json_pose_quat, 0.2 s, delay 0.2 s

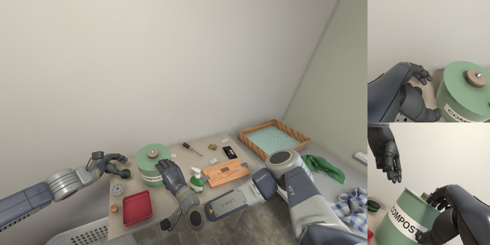R 511 32 116, 72 38 -59, 52 28 81, 62, tips 15 8 125, 21 86 125, 4 86 126, -12 86 122, -27 88 109. L 549 186 141, 23 -64 -74, -94 -34 0, 60, tips 15 -9 124, 24 -84 125, 7 -84 125, -10 -41 65, -22 -40 58. Base. Camera 118 -11 661, 81 -11 -58, -14 -99 0
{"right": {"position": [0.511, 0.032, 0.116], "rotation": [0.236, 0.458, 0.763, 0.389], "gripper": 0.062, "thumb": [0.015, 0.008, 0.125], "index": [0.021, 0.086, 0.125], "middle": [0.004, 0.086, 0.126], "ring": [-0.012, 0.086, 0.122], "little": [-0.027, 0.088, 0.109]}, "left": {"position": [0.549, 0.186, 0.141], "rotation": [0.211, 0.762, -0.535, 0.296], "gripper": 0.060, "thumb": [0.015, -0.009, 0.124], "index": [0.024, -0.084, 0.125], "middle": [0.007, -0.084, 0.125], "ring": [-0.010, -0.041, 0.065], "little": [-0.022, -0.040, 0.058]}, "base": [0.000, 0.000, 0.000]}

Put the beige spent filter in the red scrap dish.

{"right": {"position": [0.511, 0.032, 0.105], "rotation": [0.226, 0.462, 0.770, 0.378], "gripper": 0.047, "index": [0.021, 0.078, 0.125], "middle": [0.004, 0.070, 0.124], "little": [-0.027, 0.087, 0.109]}, "left": {"position": [0.582, 0.113, 0.194], "rotation": [0.201, 0.742, -0.587, 0.254], "gripper": 0.059, "ring": [-0.010, -0.041, 0.066], "little": [-0.021, -0.039, 0.059]}}
